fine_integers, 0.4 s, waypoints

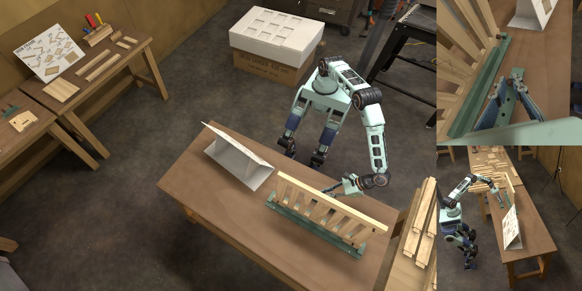R 589 262 83, 36 -61 -71, -86 -50 -1, 17. Base. Camera 1233 221 1353, -40 -39 -83, -57 81 -11
58938,26150,8326,22514,-13008,9433,1661,0,0,0

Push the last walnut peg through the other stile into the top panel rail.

58478,24764,11808,21876,-16484,9803,0,7,-7,-1
